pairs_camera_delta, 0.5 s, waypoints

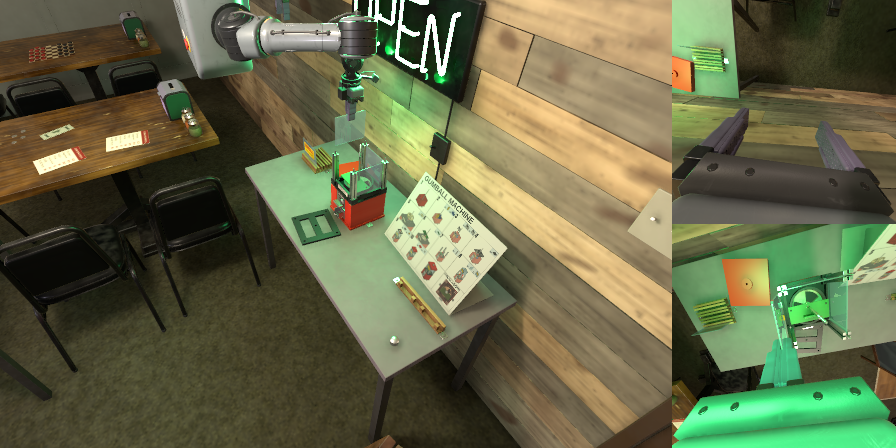R 53 -395 1431, 1 72 70, 47 62 -63, 2. L -246 -974 1807, 0 72 70, -41 -63 66, 94. Base. Camera 1854, 0 -72 -70

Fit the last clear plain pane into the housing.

R: position x=+4 y=+20 z=+5 rotation rx=+0.0 ry=-1.1 rz=-1.0 grip=-2 | L: position x=+0 y=+0 z=+1 rotation rx=+0.1 ry=+0.0 rz=+0.1 | base forward=+0 left=+0 turn_left=+0.0
